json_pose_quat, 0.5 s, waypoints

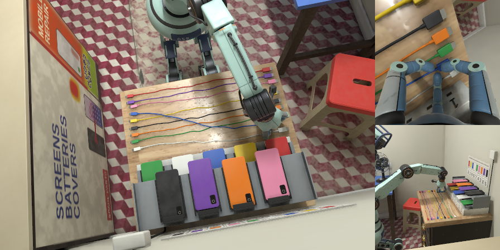R 604 227 3, -1 32 -95, 84 52 17, 15, tips 0 -15 132, 14 8 132, -13 8 133. Base. Camera 867 -41 1054, -28 -2 -96, 17 98 -7
{"arm": {"position": [0.604, 0.227, 0.003], "rotation": [0.082, -0.469, -0.868, -0.140], "gripper": 0.015, "thumb": [0.000, -0.015, 0.132], "index": [0.014, 0.008, 0.132], "middle": [-0.013, 0.008, 0.133]}, "base": [0.000, 0.000, 0.000]}

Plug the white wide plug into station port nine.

{"arm": {"position": [0.604, 0.228, -0.001], "rotation": [0.083, -0.469, -0.868, -0.139], "gripper": 0.003, "thumb": [0.000, -0.009, 0.133], "index": [0.009, 0.005, 0.132], "middle": [-0.007, 0.004, 0.132]}}
